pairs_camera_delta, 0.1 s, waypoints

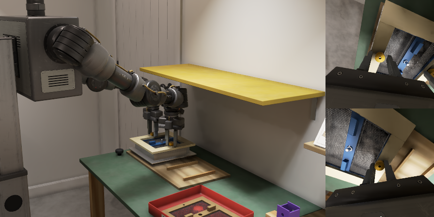R 40 158 1851, 0 97 23, 94 8 -33, 26. L -49 122 2000, 0 97 24, 59 20 -78, 41. Base. Camera 1456, 0 -97 -24

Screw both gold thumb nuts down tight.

R: position x=+0 y=+0 z=+0 rotation rx=+0.0 ry=+10.2 rz=+2.5 grip=-24 | L: position x=+0 y=+0 z=-1 rotation rx=+0.0 ry=-10.9 rz=-2.7 | base forward=+1 left=+0 turn_left=+0.0
